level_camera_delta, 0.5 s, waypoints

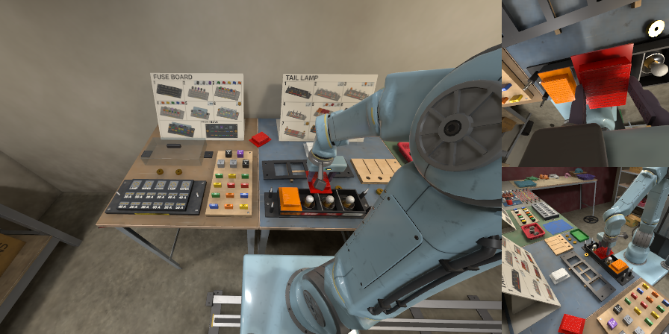R 202 457 350, 0 100 0, 100 0 -2, 53. Base. Camera 576, 0 76 66, 100 0 0

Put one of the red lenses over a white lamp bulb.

R477514464501500500490 B500499500
